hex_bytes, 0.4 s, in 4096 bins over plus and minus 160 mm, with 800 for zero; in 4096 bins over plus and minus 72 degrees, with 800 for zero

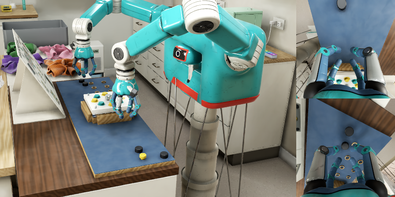R -270 580 1667, 1 100 1, 100 -1 -3, 34, tips 0 -24 123, 24 0 123, 0 24 123, -24 0 123. L -63 553 1192, -1 100 0, -42 0 -91, 34, tips 0 24 123, 24 0 123, 0 -24 123, -24 0 123. Base. Camera 656, 1 39 92, 100 -3 0

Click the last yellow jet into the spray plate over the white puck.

800800800800800800BA1800800800800800800800800800800800800B45AFF87E800800800D498007BE7EE7B28007E78008587E684E8007E7800800800
